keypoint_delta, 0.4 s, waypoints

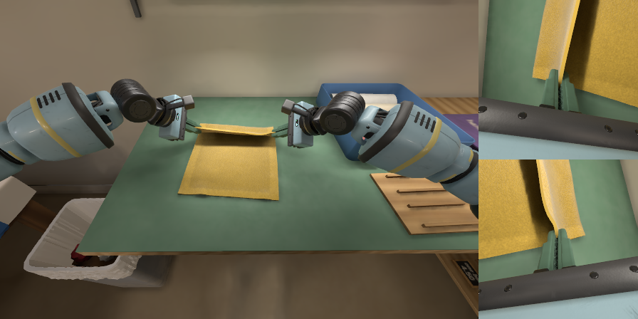R 117 361 437, -49 69 53, 6 -58 82, 2. L -135 357 452, 44 75 49, -6 57 -82, 3. Base. Head 0 48. Camera 414, 0 74 67, 100 0 0

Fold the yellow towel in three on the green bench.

R497518481502494510502498502 L499518481502499503502493509 B500500500
